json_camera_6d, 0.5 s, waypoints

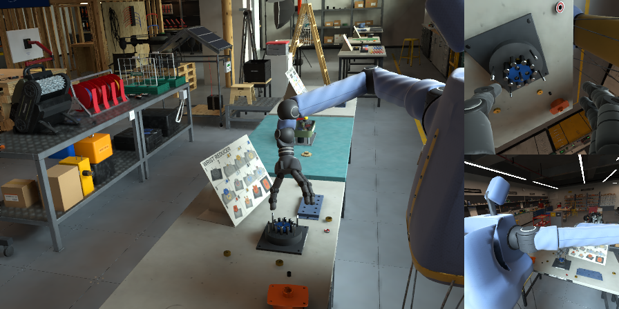R 220 179 1604, 6 97 -23, 72 -20 -66, 145, tips 0 -84 177, 15 83 179, -15 83 179. Base. Camera 871, -5 -94 -33
{"arm": {"position": [0.220, 0.179, 1.604], "rotation": [0.687, 0.124, 0.716, 0.724, -0.200, -0.660], "gripper": 0.145, "thumb": [0.000, -0.084, 0.177], "index": [0.015, 0.083, 0.179], "middle": [-0.015, 0.083, 0.179]}, "base": [0.000, 0.000, 0.000]}

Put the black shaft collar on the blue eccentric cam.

{"arm": {"position": [0.218, 0.171, 1.587], "rotation": [0.677, 0.104, 0.729, 0.733, -0.186, -0.655], "gripper": 0.111, "thumb": [0.000, -0.070, 0.177], "index": [0.015, 0.062, 0.178], "middle": [-0.015, 0.061, 0.178]}, "base": [0.000, 0.000, 0.000]}
